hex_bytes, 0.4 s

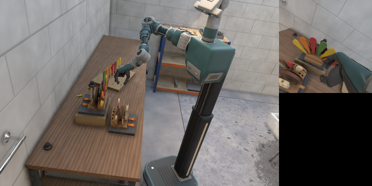R -27 710 1201, -6 99 -15, -99 -5 9, 26, tips 15 26 124, 23 67 125, 6 67 126, -10 40 66, -21 39 60. Base. Camera 960, 7 54 84, 99 -13 0

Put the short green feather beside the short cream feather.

38E8706FE7F87AB894B9F800800800800800800800800800800800800800800800800800800
